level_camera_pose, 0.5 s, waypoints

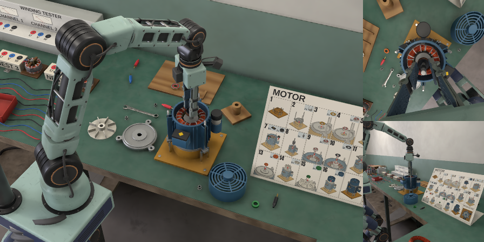R 4 1161 1159, 0 100 0, 39 0 -92, 29. Camera 1358, -2 73 69, 100 2 0
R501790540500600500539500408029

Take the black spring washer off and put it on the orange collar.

R501776543500600500539500408025
